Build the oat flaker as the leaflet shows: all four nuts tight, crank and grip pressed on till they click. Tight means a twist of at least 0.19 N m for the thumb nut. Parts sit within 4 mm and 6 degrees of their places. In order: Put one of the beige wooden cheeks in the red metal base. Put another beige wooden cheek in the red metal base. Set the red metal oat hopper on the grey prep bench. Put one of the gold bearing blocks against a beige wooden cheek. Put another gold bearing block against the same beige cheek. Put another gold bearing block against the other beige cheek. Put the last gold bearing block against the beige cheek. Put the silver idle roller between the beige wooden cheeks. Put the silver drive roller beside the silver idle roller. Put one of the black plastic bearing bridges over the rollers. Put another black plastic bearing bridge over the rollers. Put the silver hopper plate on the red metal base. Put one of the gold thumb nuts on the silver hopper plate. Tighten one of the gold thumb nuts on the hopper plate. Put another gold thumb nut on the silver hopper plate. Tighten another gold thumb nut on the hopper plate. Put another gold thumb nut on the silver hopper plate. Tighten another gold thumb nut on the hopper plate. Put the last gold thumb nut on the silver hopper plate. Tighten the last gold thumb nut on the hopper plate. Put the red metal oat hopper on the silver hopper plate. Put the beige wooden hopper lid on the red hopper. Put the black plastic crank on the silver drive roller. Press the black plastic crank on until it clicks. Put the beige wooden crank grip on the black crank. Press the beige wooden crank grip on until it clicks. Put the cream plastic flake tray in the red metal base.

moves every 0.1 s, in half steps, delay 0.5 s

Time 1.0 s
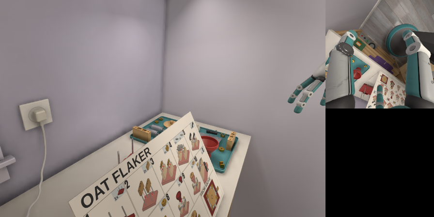C521 R628544382500600500433500426158t500410647i585472647m553573647r447573647l415472647e604429298

hold
R493488496
R479472492500498500500
R456462481500496500500
R429464471500494500500
R409470463500492500500
R403476461500492500500
R404480459499492502500
R402482458499490502500
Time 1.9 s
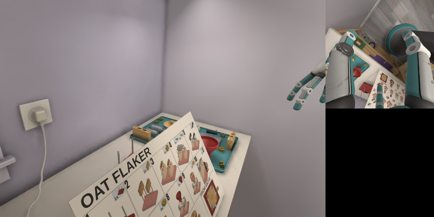C521 R621539380500600500434500425158t500410647i585472647m553573647r447573647l415472647e602428294

R401484460499488502500
R401488460499488502500
R401488460499488502500
R401488460498488501500
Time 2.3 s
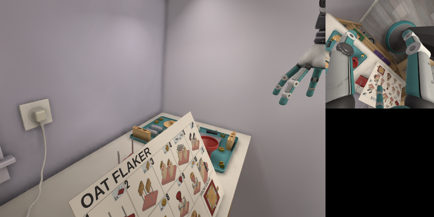C521 R600534371501600500439501421158t500410647i585472647m553573647r447573647l415472647e599427281

R401488460498488501500
R401490460499488502500
R401490460499488502500
R401490462499486502500
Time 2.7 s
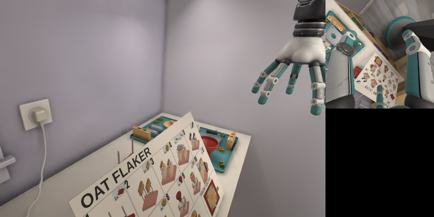C521 R582531363501600501445501416158t500410647i585472647m553573647r447573647l415472647e601427272

R401490462499486502500
R401492462499486502500
R401492462499486502500
R401492460498486501500
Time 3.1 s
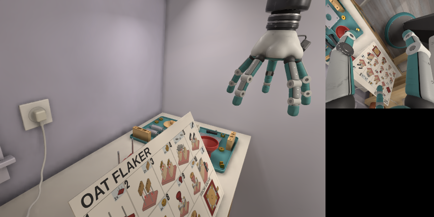C521 R560529355501600500453501412158t500410647i585472647m553573647r447573647l415472647e603427271

R401492460498488501500
R399492462499488502500
R399492462499488504500
R401494462499486504500
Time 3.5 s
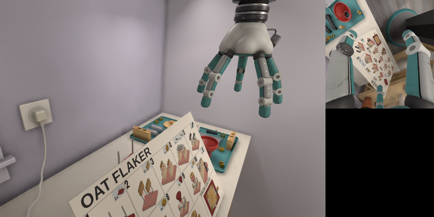C521 R539527346501600501462501407158t500410647i585472647m553573647r447573647l415472647e602427276

R401494462499488502500
R401494460499488502500
R403496461499488502500
R403496461499490502500
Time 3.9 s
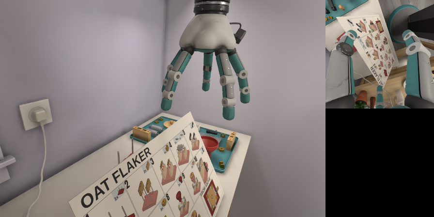C521 R517526337501600500471501404158t500410647i585472647m553573647r447573647l415472647e595427283

R403498461499490502500
R403502461499492502500
R407506462499492502500
R412512466499494502500
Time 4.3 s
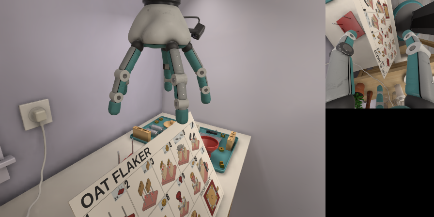C521 R496525329501600501480501402158t500410647i585472647m553573647r447573647l415472647e582429287

R435520473499494502500
R461526482
R485520494
R498508499
